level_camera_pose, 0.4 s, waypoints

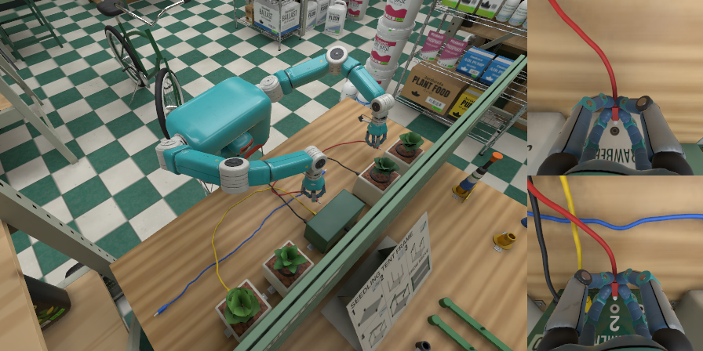R 172 911 565, 9 99 -12, 99 -9 -6, 12, tips 0 -11 121, 10 0 120, 0 14 122, -15 0 122. L 490 911 847, 11 99 -13, 6 12 99, 11, tips 0 10 122, 10 0 122, 0 -14 123, -15 0 123. Base. Camera 1791, -3 80 59, 100 3 0
R543728391509599488599491494012t500500500i500500500m500500500r500500500 L622728462511599487506512599011t500500500i500500500m500500500r500500500 B500500500

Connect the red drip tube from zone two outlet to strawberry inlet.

R545729389509599488599490494000t500513492i480500487m500476484r525500483 L624729460511599487507512599000t500476483i467500472m500535472r535500473
